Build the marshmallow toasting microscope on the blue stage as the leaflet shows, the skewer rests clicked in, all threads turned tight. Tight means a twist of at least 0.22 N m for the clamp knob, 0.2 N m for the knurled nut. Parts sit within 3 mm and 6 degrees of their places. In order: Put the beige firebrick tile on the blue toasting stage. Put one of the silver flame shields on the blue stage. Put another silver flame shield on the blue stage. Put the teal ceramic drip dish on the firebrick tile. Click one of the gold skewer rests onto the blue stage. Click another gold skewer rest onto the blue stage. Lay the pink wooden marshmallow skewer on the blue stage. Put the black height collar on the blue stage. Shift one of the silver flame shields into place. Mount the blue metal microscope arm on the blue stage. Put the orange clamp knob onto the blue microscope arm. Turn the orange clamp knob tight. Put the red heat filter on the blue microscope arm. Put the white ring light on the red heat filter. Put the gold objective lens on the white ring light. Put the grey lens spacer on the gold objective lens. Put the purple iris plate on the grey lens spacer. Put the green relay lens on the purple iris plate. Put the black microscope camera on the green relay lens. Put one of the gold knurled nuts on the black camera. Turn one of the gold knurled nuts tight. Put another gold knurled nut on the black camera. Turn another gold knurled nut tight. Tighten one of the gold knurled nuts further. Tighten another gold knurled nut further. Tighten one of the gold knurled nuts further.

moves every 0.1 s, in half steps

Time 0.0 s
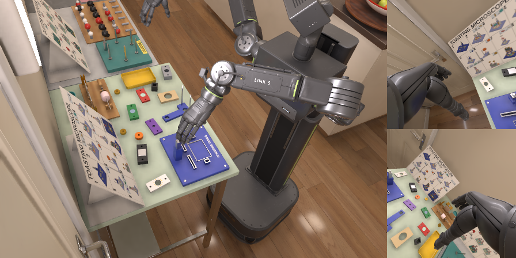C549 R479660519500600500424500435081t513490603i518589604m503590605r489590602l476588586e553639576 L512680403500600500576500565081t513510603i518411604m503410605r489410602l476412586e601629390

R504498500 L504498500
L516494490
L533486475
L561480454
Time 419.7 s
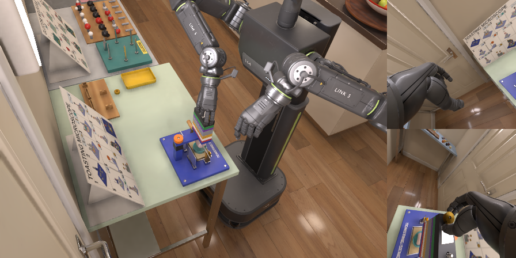C549 R528697432499600503498503400029t512518604i520560605m505560605r491535550l481534545e497624516 L547654382500600500584500554033t513492605i512430605m505463562r491466556l482468550e637636384

R498496499495366497500r500500503l500499503
R498496499495366497500r500500503l500500502
R499498502496364495500l500500501
R501498503498360496500r500500502l501500501e483622452
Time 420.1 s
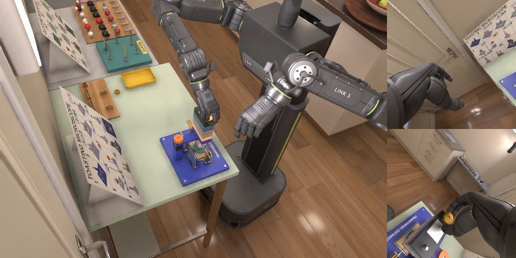C549 R527697431498600501565502424030t512518604i520560605m505560605r491534553l482533548e488643518 L547654382500600500584500554033t513492605i512430605m505463562r491466556l482467550e637636384

R502498504499364494500m501500500l501500501e507586429
R504498505499396494500l500500501
R505498503499438494500l500500501
Rr500499501
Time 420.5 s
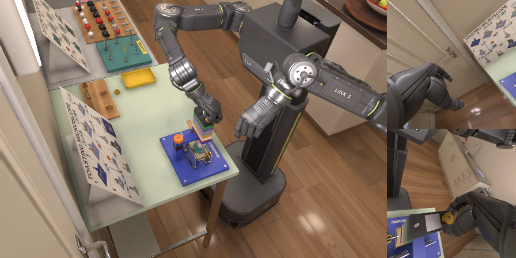C549 R527697431500600500595500467030t512518604i520560605m506560605r491535554l482533549e488653509 L547654381500600500584500554033t513492605i512430605m505463562r491466556l482467550e637636384

hold
R500498504
hold
Rt500502500i500499500m500498500
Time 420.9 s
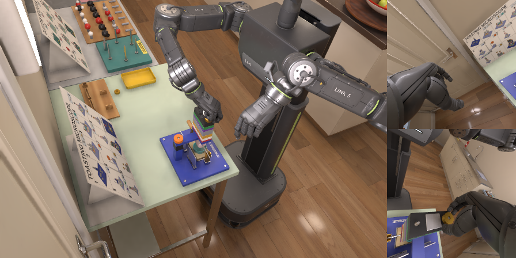C549 R527697432500600500595500469030t512518604i520560605m506560605r491534555l482533550e489654508 L547654382500600500584500554033t513492605i512430605m505463562r491466556l482467550e637636384

Rt500505500i500496500m500495500
hold
R501500506500502500500t500504500i500496500m500495500
Rt500499500i500496500m500495500
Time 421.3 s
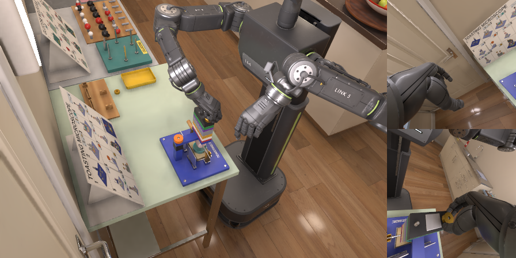C549 R527697432500600500595500469022t512521605i520556605m506556606r491534555l482533550e489654508 L547654381500600500584500554033t513492605i512430605m505463562r491466556l482467550e637636384

Rt500501500i500500501m500499500
R500500504500508500500t501507499i500499500m499498499
R500500504499540502500t502513497i499497499m499496498r500500498l501500498e492478528
R500500504499580502500t502516495i499494497m500493497
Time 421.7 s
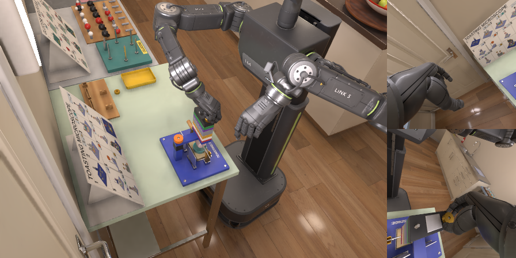C549 R527697432500600500591501459020t512523604i520556605m505555605r491534554l482533549e488653510 L547654381500600500584500554033t513492605i512430605m505463562r491466556l482467550e637636384

R500500504499612502500i499494498m500493497r500500497e494424562
R501498506498628499500t502514496i499492498m500491497l500500498
R502498504498630499500r500500498e539360536
R502498504497626498500r500500498l500500498
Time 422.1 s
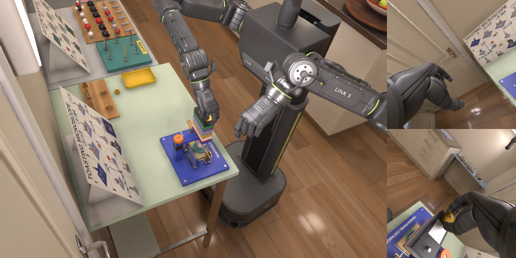C549 R527697432499600501545502411019t512523604i520555605m506555605r491534552l482533546e489638518 L547654382500600500584500554033t513492605i512430605m505463562r491466556l482467550e637636384

R501498506497622498500e585354489
R501498506497618498500t502515496r500500498l501501498e574396476
R501498506498620499500e554444463
R500498504497626501500r500501498l500501498e543474447
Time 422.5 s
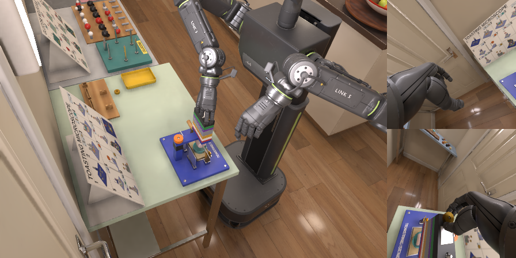C549 R527697432501600502482502402019t511524604i520556605m506555605r492534550l482534544e500620516 L547654381500600500584500554033t513492605i512430605m505463562r491466556l482467550e637636384

R500498504496634502500
R501498503498638503500e568480415
R501498503498638503500t502514496r500501499
R502498501500638504500e563512407
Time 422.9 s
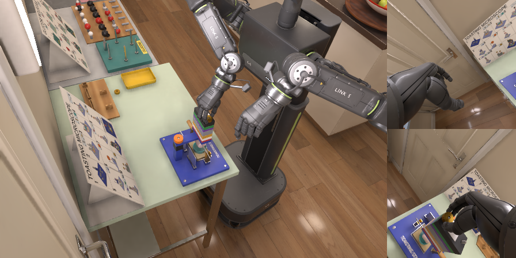C549 R527697432501600500420501440019t513523604i520555605m506554605r492535548l482535543e509617505 L547654382500600500584500554033t513492605i512430605m505463562r491466556l482467550e637636384

R501498503500622504500
R502498504501584503500
hold
hold
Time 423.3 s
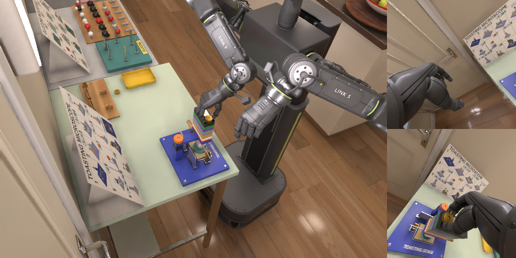C549 R527697432500600500402500481019t512523604i520555605m506554605r492535548l482535543e515619495 L547654381500600500584500554033t513492605i512430605m505463562r491466556l482467550e637636384

hold
hold
hold
R501498503t501510498i500496499m500495498
R501496503500492500500t500502500i500499500m500499500e490506501
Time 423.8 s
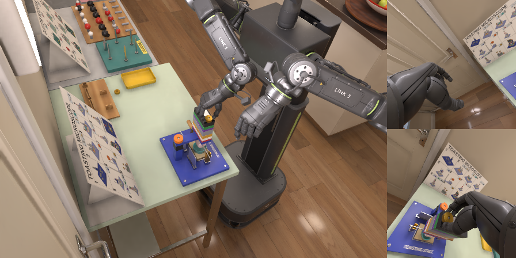C549 R527697432500600500402500482020t512522605i520555605m506554605r492535548l482535543e516619494 L547654381500600500584500554033t513492605i512430605m505463562r491466556l482467550e637636384

R501496503500458500500t500499500i500501500m500501500e481494523
R501498503500418500500t500499500i500501500m500501500e466486550
R501498503500384500500t500498500i500502500m500502500
R501498506498370499500t500498500i500503500m500503500e430506586
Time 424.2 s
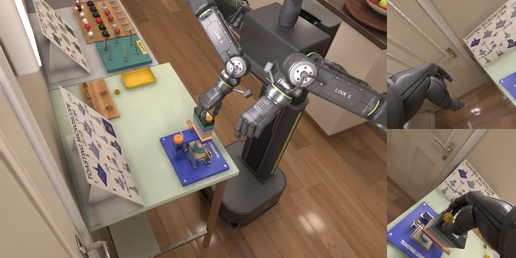C549 R527697431500600501418501443024t513520605i520557605m506557606r492535548l482535543e511618500 L547654381500600500584500554033t513492605i512430605m505463562r491466556l482467550e637636384

R501498506498364499500t500496500i500503500m500504500
R501498506498362499500t500498500r500500501l500500501e424534587
R501498506498360499500i500502500r500500503l500499503
R501498503498362499500i500501500r500499503
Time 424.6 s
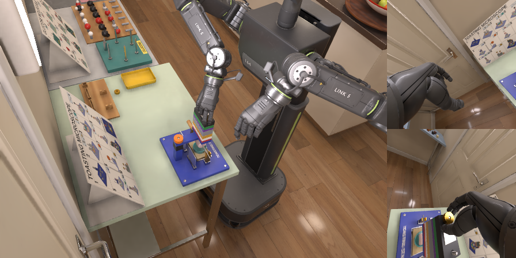C549 R528697432500600502480502402030t512518605i520560605m506560606r492535550l482534545e500622513 L547654382500600500584500554033t513492605i512430605m505463562r491466556l482467550e637636384

R499498502497364498500r500498503l501498503
R498496499495366497500r500498503l501499503
R497496501495366497500l501499502
R497498501496364495500r500500502
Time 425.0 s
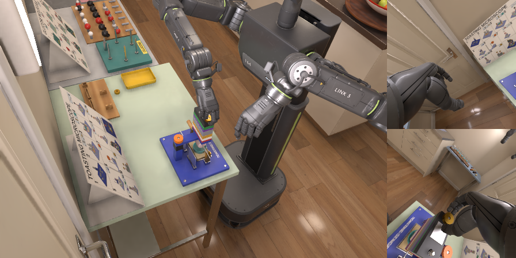C549 R527697432498600502550503413030t512518605i520560605m506560606r492533553l482532548e489637519 L547654382500600500584500554033t513492605i512430605m505463562r491466556l482468550e637636384

R499498502498362496500l500500501e483616452
R502498504499364494500l500500501e506584430
R505498503499398494500r500501501
R505498503499438494500l500500501
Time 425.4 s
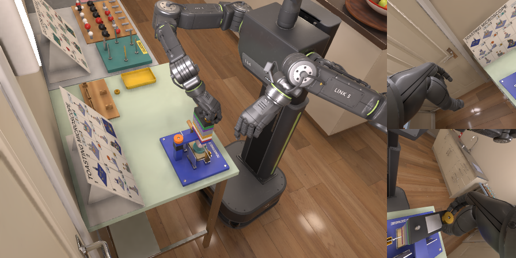C549 R527697432499600500593501462030t512518605i520560605m506560606r492533554l482532549e488652511 L547654381500600500584500554033t513492605i512430605m505463562r491466556l482467550e637636384

Rr500501501
Rr500500501
hold
hold
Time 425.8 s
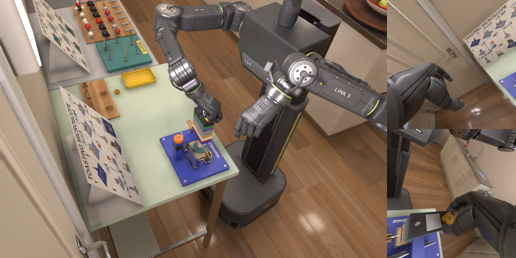C549 R527697432500600500595500469030t512518605i520560605m506560606r492534555l482532550e489654509 L547654382500600500584500554033t513492605i512430605m505463562r491466556l482467550e637636384

Rt500503500i500497500m500497500
R501500503t500506500i500495500m500494500
R501500503500502500500t500506500i500495500m500494500
Rt500506500i500494500m500494500
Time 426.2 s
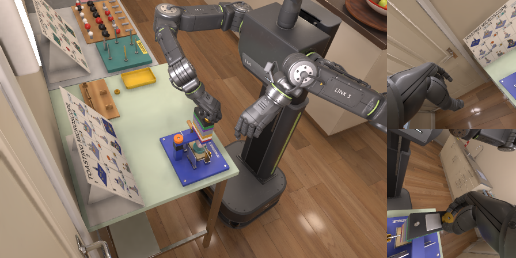C549 R527697432500600500595500469022t512522605i520556606m506556606r492534555l482532550e489654509 L547654381500600500584500554033t513492605i512430605m505463562r491466556l482467550e637636384

R500500504500504500500t500502499i500499499m500498499
R500502504500510500500t501507498i499497499m499496498r500500499
R500502504502544501500t502513496i499495498m499493497r500500498l500500498e492478528
R500500504501582503500t502516495i499493498m499492496r500500497l501500498
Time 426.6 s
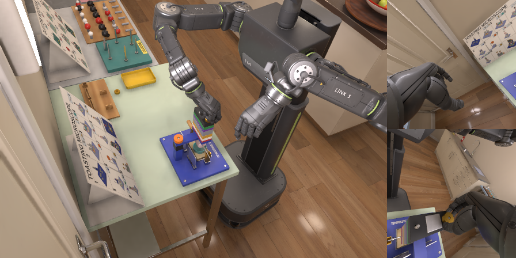C549 R527697432499600501590501457019t512523604i520556605m505555606r492534554l482532549e488653510 L547654381500600500584500554033t513492605i512430605m505463562r491466556l482467550e637636384

R500500504499614502500m500492497e497418562
R501500506497628501500i499492498r500500498l501501498
R502500504497630498500r500500498
R502498504497626498500t502514496r500500498l500500498e573342508
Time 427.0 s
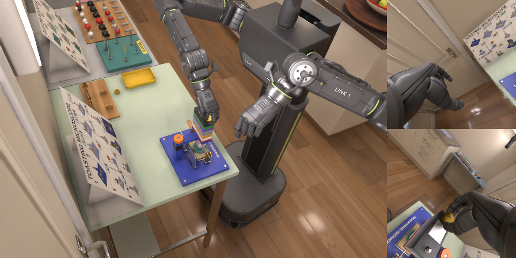C549 R527698432498600501543502410019t512523604i521555605m505555605r492534551l483533547e489638518 L547654382500600500584500554033t513492605i512430605m505463562r491466556l482468550e637636384

R501500506497622498500e587356486
R501500506498618499500r500500498l500500498e578394474
R501500506497622501500e555446461
R500498504497628501500
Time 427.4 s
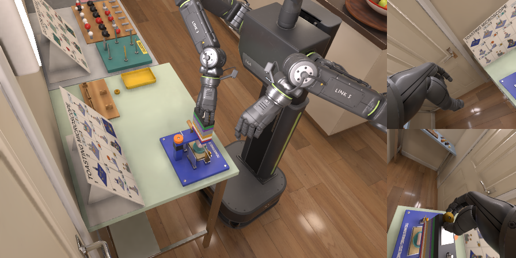C549 R528698432500600502479502402019t511524604i521555605m505555605r492533549l482533545e501619515 L547654381500600500584500554033t513492605i512430605m505463562r491466556l482467550e637636384

R499498502496634502500t504514496r500501498l500501499
R499498502496636502500
R502498501498638503500
R502498501500638504500e556516408
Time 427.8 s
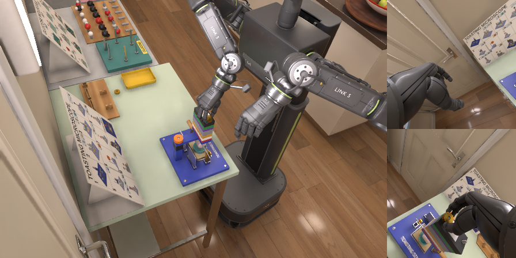C549 R527697432501600500419501442019t512523604i520554605m506554605r492534548l482534544e510616504 L547654382500600500584500554033t513492605i512430605m505463562r491466556l482467550e637636384

R502498504500618504500r499501499l500501499
R502498504501580503500
hold
Rt506516496i498494498r500501500
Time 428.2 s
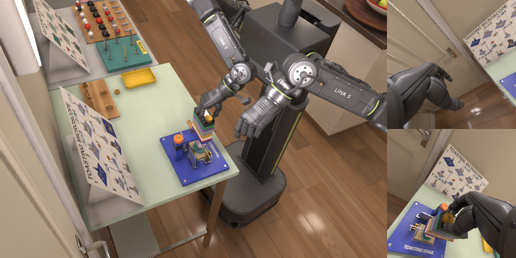C549 R527697432500600500402500481019t510522604i520554605m506555605r491535547l482535543e515619495 L547654381500600500584500554033t513492605i512430605m505463562r491466556l482467550e637636384

hold
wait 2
R501498503t503509498i499496499m500495498
R501496503500492500500t500501500i500499500m500499500e489508503
R501496503500458500500t500499500i500501500m500501500e481496523
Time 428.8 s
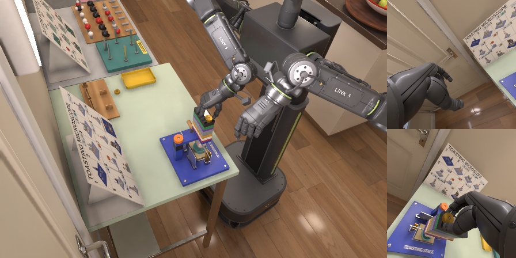C549 R527697432500600500402500482020t511522604i520555605m506556606r492536547l482535543e515619494 L547654381500600500584500554033t513492605i512430605m505463562r491466556l482468550e637636384

R501498503500418500500t500498500i500502500m500501500e466488550
R501498503500386500500t500498500i500502500m500502500
R501498506500370500500t500498500i500503500m500503500e431506584
R501498506500364500500t500497500i500503500m500503500
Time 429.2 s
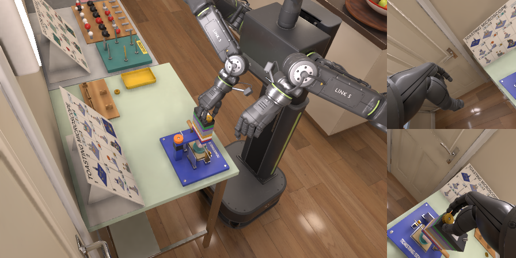C549 R527697431500600501423501436026t511519605i520557605m506558606r492536547l482535543e508618503 L547654382500600500584500554033t513492605i512430605m505463562r491466556l482467550e637636384

R501500506498362499500t501498500m500503500r500499503l500498502e424534587
R501500506498360499500t501499500i500502500l500498505
R500498504498362499500t501500500m500501499r500498504l500500504
R499496502497364498500r500499504l500500502
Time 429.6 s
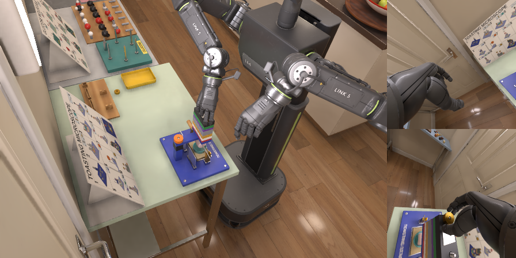C549 R528698432499600503488503401030t512518605i520560605m506561606r492534551l482533547e497624516 L547654382500600500584500554033t513492605i512430605m505463562r491466556l482467550e637636384

R497496501497366498500r500499504l500500501
R498496499496366495500r500501503l500500501
R497498501498364496500r500500502l500500501
R501498503499362494500l501500501e481622451
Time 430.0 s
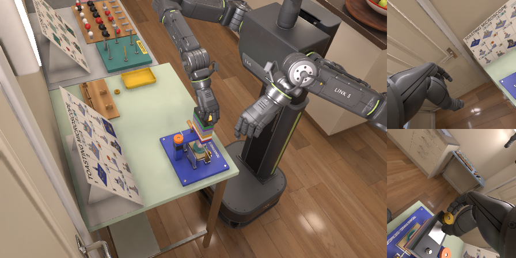C549 R527697432498600502557503418030t512518605i520560605m506561605r492534555l481534548e488642518 L547654382500600500584500554033t513492605i512430605m505463562r491466556l482468550e637636384

R502498504499364494500l501499502e505584432
R505498503499396494500l500500501
R505498503499438494500l500500501
hold
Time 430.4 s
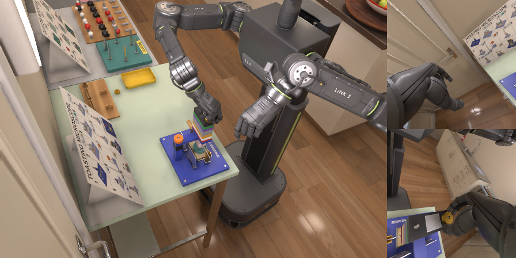C549 R527697431499600500594501465030t512518605i520560605m506561605r492534555l482533549e488653509 L547654381500600500584500554033t513492605i512430605m505463562r491466556l482467550e637636384

hold
hold
hold
Rt500503500i500498500m500498500
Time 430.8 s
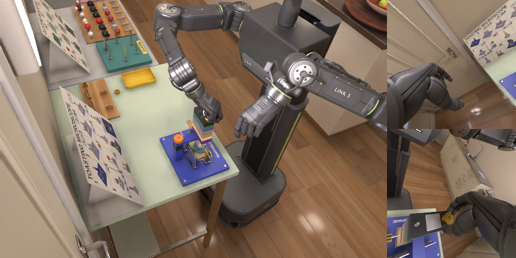C549 R527697432500600500595500469030t512518605i520560605m506561605r492534555l482533550e489653509 L547654382500600500584500554033t513492605i512430605m505463562r491466556l482468550e637636384

R501500503t500506500i500496500m500496500
R501500503500502500500i500496500m500496500
R500502504t500505500i500496500m500496500
Rt500499500i500496500m500496500
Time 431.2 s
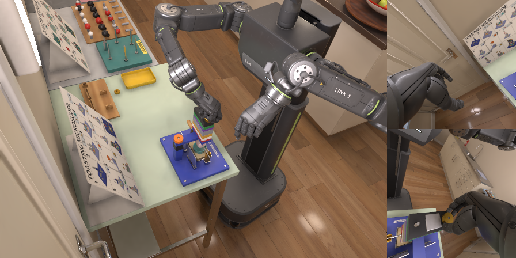C549 R527697432500600500595500468022t512522605i520556605m505557605r492534555l482533550e489653509 L547654381500600500584500554033t513492605i512430605m505463562r491466556l482467550e637636384

R502502504498510499500i500499500m500498500
R501502503500544500500t501510498i499497499m500497499e491482530
R500502504500584500500t503520494i499493498m499494497r500500498l500500498
R500502504500614500500t504527491i499490497m499491496l501500498e496420563
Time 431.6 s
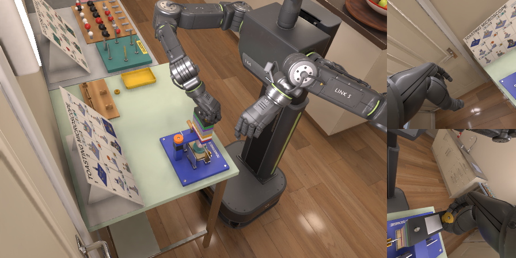C549 R527698432499600501587501451019t511523604i520555605m505555605r492534555l482533549e488651512 L547654381500600500584500554033t513492605i512430605m505463562r491466556l482467550e637636384

R501500506498628499500t505523491i498489496r500500497
R502500504497630498500t506522492i498488496m500489496l501500498
R502500504497626498500t507522492r500500498
R502500504497620498500r500500498l500500498e584358487
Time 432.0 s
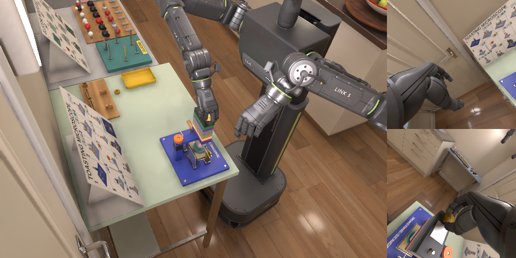C549 R527698432499600501535501406017t509525604i521555605m505555605r492534552l483533547e492631519 L547654382500600500584500554033t513492605i512430605m505463562r491466556l482468550e637636384

R500500504498618499500e575398471
R501500503498622499500t509522492r500500498l500500498e553448460
R499500502497628501500
R499498502496634502500t511522492m499488495r500500498l500501498
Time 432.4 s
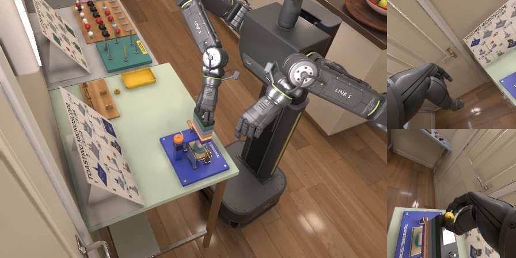C549 R528698432501600502471502404017t508525604i521554605m505556605r492533550l482533545e502619514 L547654381500600500584500554033t513492605i512430605m505463562r491466556l482467550e637636384

R499498502496638502500
R501498503498638503500
R502498501499638502500t511523492i497488496m500491497r500501499l500501499e554518406
R504498500501620503500
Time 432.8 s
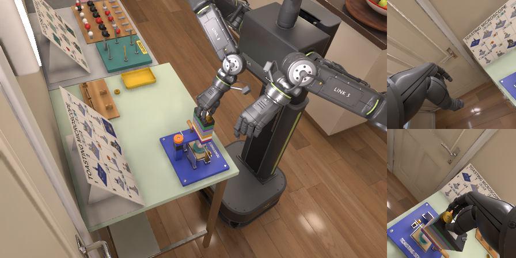C549 R527698432501600500414501449013t507526603i521554605m505550603r492534548l482534543e512617501 L547654382500600500584500554033t513492605i512430605m505463562r491466556l482467550e637636384

R507498500501580503500t514522492i497487496m500497499
hold
Rt517520492i497486495r499501499
Rt509520492i498487496m500494498
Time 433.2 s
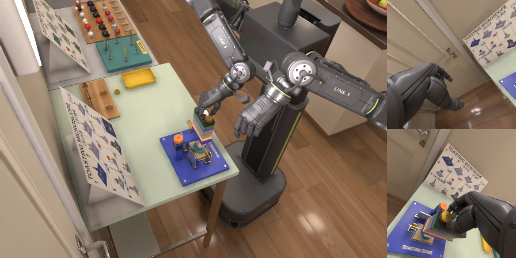C549 R527698433500600499402500481009t506530603i520554605m505548603r492535547l482535543e515619495 L547654382500600500584500554033t513492605i512430605m505463562r491466556l482468550e637636384

hold
R506498494501502498500
R506498494
hold
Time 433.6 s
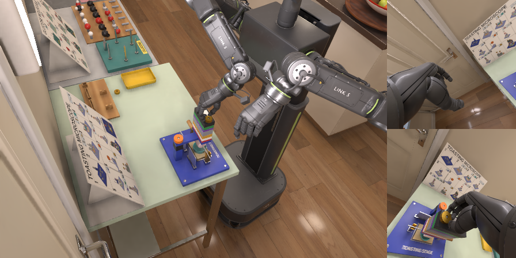C549 R527698433500600500402500482006t504532602i520554605m505547603r491535547l482535543e515619494 L546654382500600500584500554033t513492605i512430605m505463562r491466556l482467550e637636384

hold
R508496495t510516494i498488496m500497498r500501500
R508494495501492498500t510506499i499495499m500503501r500500503l500500501e491506504
R508494495500458500500t509492502i500503500m501511502r500499507l501498505e482496524
R508494495500420500500t509487503i500506500m501513503r500500505l501497505e469488549
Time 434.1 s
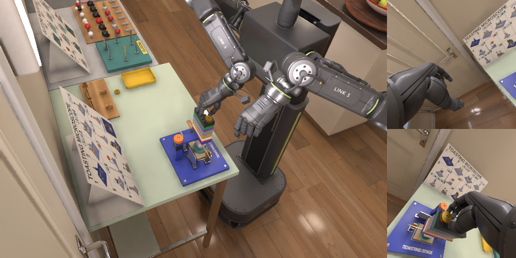C549 R527697433500600500403500477011t504530602i520555606m505551604r491535550l482534544e514619495 L547654382500600500584500554033t513492605i512430605m505463562r491466556l482467550e637636384

R507496497500390500500t510486503i500506500m501512502r500500503l500499505e452490569
R503496502501376498500t509491501m500505501r500500502l500500503
R500498507501370498500t503496500m500501500e424520587
R499498509501368498500t499500500
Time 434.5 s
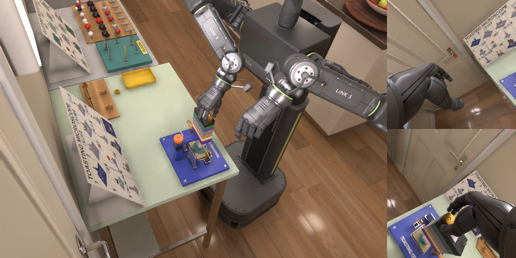C549 R528697431500600501434501425033t515516605i520561606m505561606r491534554l482533549e506619507 L547654381500600500584500554033t513492605i512430605m505463562r491466556l482467550e637636384

R500498507498368499500t498502500i500499500r500500501
R502498504498368499500
R502498501497368498500r500499501
R500496500496368500500
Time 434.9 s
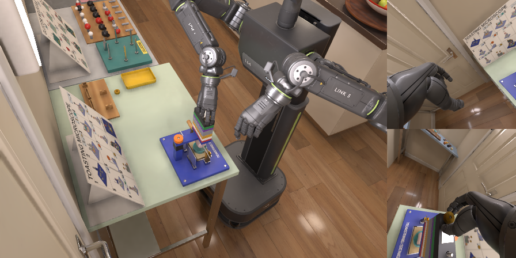C549 R528697432500600503500503400030t513517605i520560606m506561606r491534555l482533550e495626517 L547654382500600500584500554033t513492605i512430605m505463562r491466556l482467550e637636384

R497496501495368497500
R497498501497368498500
R498498503498366496500e472624466
R501498503499366494500
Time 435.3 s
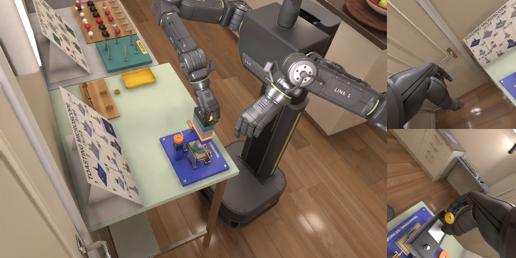C549 R527697432498600501565503424030t513518605i520560606m506561606r492534555l482533550e487645517 L547654382500600500584500554033t513492605i512430605m505463562r491466556l482468550e637636384

R502498504499366494500e515568424
R505498503499372494500e531532413
R505500503499406494500
R505502503
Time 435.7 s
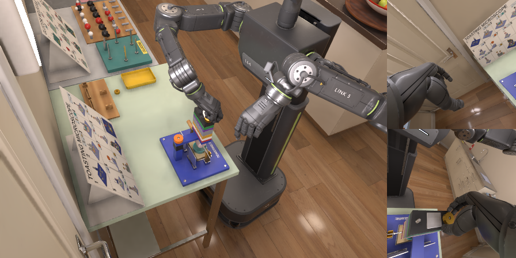C549 R527697432499600500598501482030t513518605i520560606m506561606r492534555l482533550e490653506 L547654381500600500584500554033t513492605i512430605m505463562r491466556l482468550e637636384

R502504504
hold
R500500504
hold
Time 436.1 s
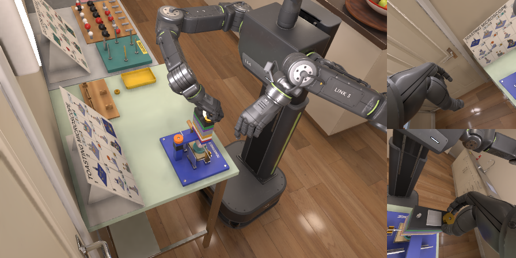C549 R528698432500600500600500491030t513518605i520560606m506561606r492534555l482533550e491653504 L547654382500600500584500554033t513492605i512430605m505463562r491466556l482467550e637636384

hold
Rt500504500i500496500m500497500
R501500503t500506500i500494500m500494500
R501500503500514500500t500506500i500494500e497490508
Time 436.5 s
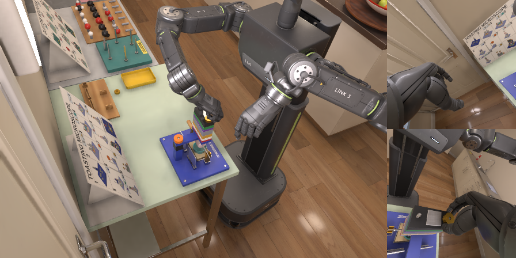C549 R528698432500600500600500491024t513520605i520557606m506558606r492534555l482533550e491653504 L547654381500600500584500554033t513492605i512430605m505463562r491466556l482467550e637636384

R501500503500528500500t500506500i500494500m500494500
R501500503500540500500t500502499i500498499m500499499
R501500503500544500500t502513496i499494498m499494497r500500499
R501500503500546500500t504525491i498489496m499489495r500500497l500500498
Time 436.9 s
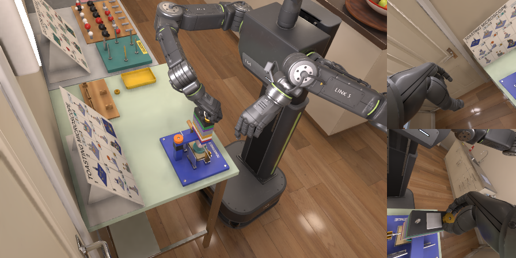C549 R528698432500600500597500474020t512522605i520554605m505555605r492534555l482533550e490651507 L547654382500600500584500554033t513492605i512430605m505463562r491466556l482467550e637636384

R501500503500548500500t505532486i498485494m499485493
R501500503500548500500t506530487l501500498
R501498503498548499500t508530487r500500498l501501498e494472532
R501498503498548499500m500485494r500500498
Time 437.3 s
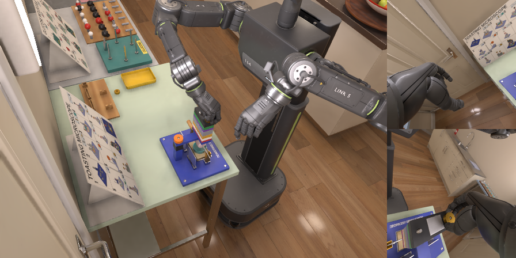C549 R528698432500600501587501450016t508524604i522552605m505555605r492534552l482533547e488648512 L547654382500600500584500554033t513492605i512430605m505463562r491466556l482467550e637636384

R501498503498548499500t511529487m500484493r500500498l500500498
R501498503500548500500
R501498503500548500500t514529487i496486495r500500498l500500498
R501498503500548500500e511450516
